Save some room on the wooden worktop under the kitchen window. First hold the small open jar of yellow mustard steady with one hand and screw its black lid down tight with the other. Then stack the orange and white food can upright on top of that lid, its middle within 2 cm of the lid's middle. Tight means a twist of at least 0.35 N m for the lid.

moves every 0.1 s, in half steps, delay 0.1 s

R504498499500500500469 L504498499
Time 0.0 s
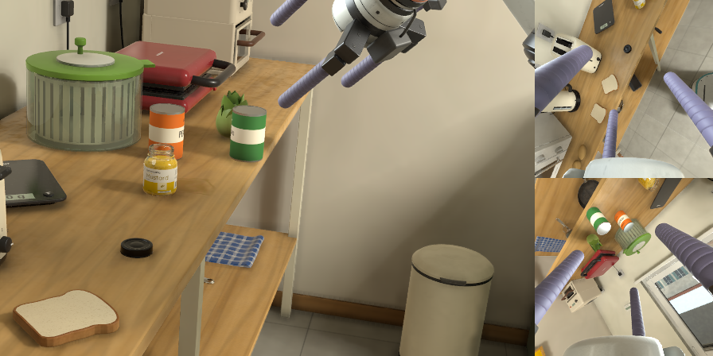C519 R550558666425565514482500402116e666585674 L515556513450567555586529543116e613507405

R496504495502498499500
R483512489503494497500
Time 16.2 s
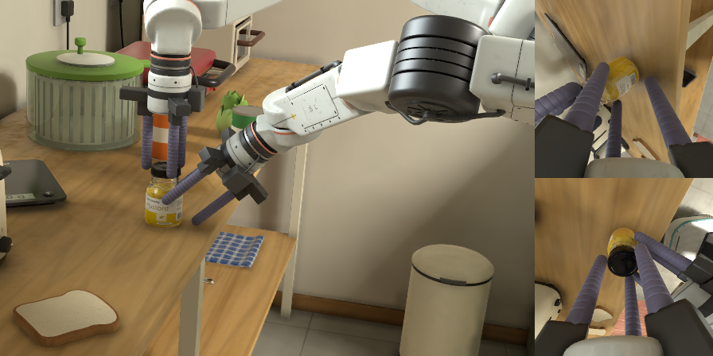C519 R470622598500600500562500579049e550530647 L475635596431571517569571483061e556551503

R502508499
R504512499
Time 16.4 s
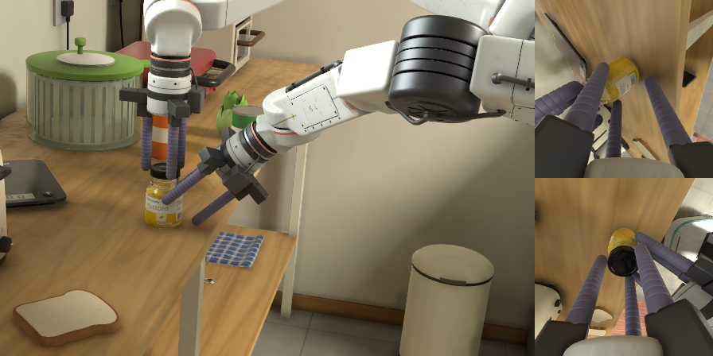C519 R469622598500600500562500579049e550530647 L475635596431571517569571483061e556551503

hold
R502504499
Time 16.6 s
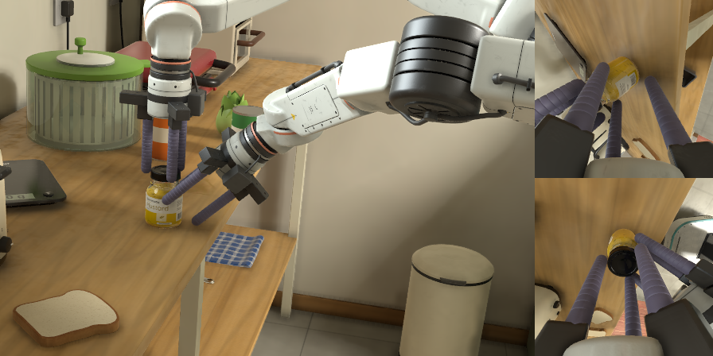C519 R470623598500600500562499579049e550530647 L475635596431571517569571483061e556551503

hold
hold
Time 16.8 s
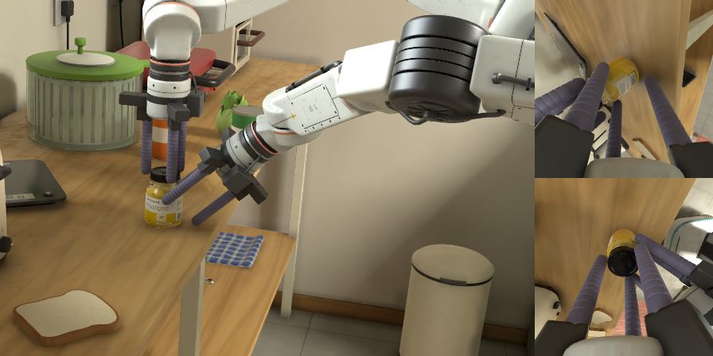C519 R469623598501600500562500579049e550530647 L475635596431571517569571483061e556551503

L502498499501500502511
hold
hold
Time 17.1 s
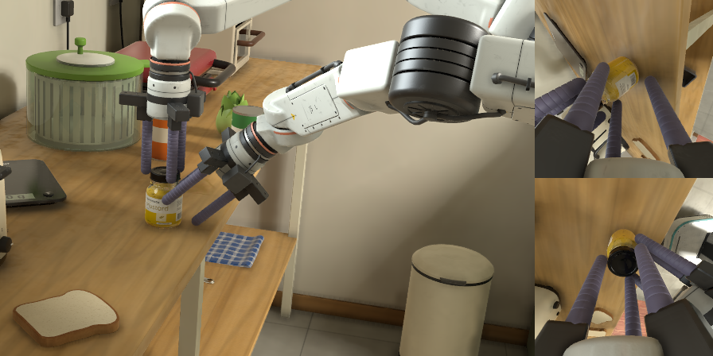C519 R470623598501600500562500579049e550530647 L475635596431570517568571483065e557551503

hold
hold
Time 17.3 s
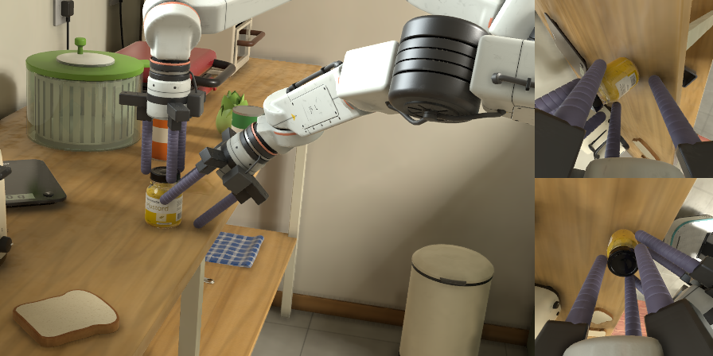C519 R470623598501600500562500579049e550530647 L475635596431570517568571483072e557551503

L500496500e500516500
Le499524496
